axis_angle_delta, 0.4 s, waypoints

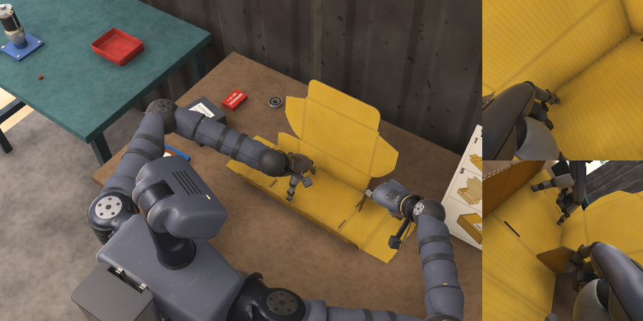R 580 -215 44, 37 18 -91, 11 96 24, 42, tips 15 8 117, 15 85 118, 6 44 74, -10 40 66, -21 39 59. L 549 22 13, 1 -1 -100, -100 8 -1, 70, tips 14 11 123, 15 -104 124, 7 -43 74, -9 -40 66, -21 -39 59. Base. Camera -309 -531 1370, 47 43 -77, 58 -81 -9

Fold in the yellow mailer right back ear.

right position: 1.3 5.7 -0.3; rotation: 0.02 -0.94 -0.33 1.7; gripper: 4.2; thumb: -0.1 0.0 0.0; index: 0.1 0.1 0.1; middle: 0.0 0.0 0.1; ring: 0.0 0.0 0.0; little: 0.0 0.0 0.0
left position: -0.1 0.1 -1.9; rotation: 0.19 -0.94 0.27 1.5; gripper: 5.4; thumb: 0.9 -1.4 0.4; index: 0.0 -0.2 0.0; middle: 0.0 0.0 0.0; little: 0.0 0.0 0.0
base: 0.0 0.0 0.0
